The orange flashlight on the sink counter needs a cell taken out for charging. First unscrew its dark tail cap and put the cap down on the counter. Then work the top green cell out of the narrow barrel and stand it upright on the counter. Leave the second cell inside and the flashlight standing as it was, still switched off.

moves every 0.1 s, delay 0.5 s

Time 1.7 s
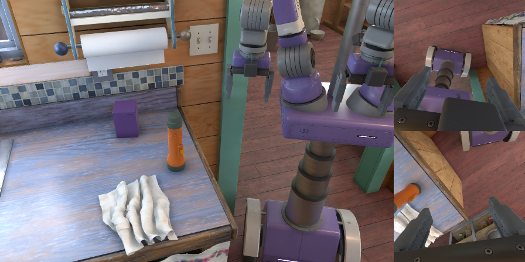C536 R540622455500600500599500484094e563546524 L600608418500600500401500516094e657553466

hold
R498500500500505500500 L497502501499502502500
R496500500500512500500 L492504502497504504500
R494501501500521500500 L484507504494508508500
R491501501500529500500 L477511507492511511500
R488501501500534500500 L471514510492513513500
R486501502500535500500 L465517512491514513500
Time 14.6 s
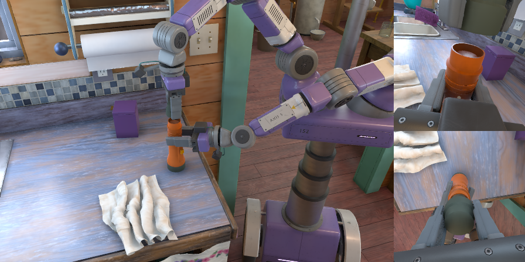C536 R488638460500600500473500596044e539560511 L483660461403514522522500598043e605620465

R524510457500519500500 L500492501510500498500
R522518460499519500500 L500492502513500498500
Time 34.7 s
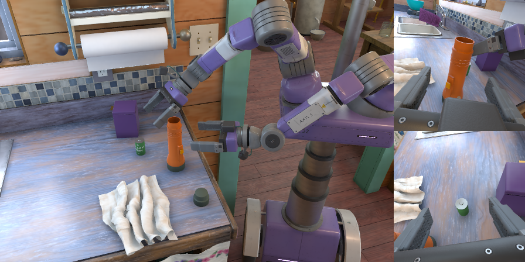C536 R466657483429562468459500591094e553572467 L503656457403514522522500598094e618602452

hold
hold
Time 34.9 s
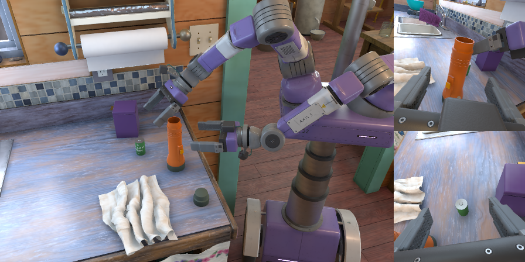C536 R467657483429562468459500591094e554572467 L503656457403514522522500598094e618602452

hold
hold
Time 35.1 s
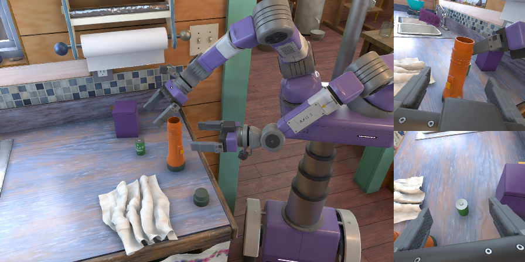C536 R466657483429562468459500591094e554572467 L503656457403514522522500598094e618602452

hold
hold
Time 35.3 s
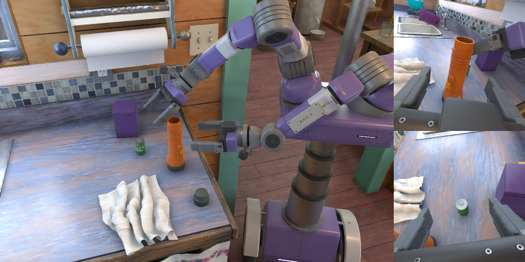C536 R466657483429562468459500591094e554572467 L503656457403514522522500598094e618602452

hold
hold
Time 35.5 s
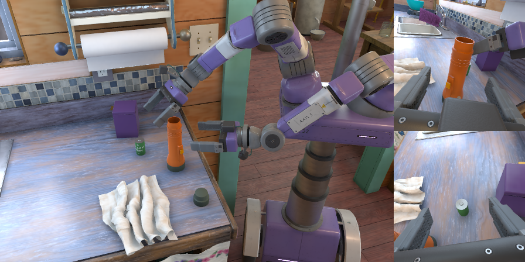C536 R466657483429562468459500591094e554572467 L503656457403514522522500598094e618602452

done
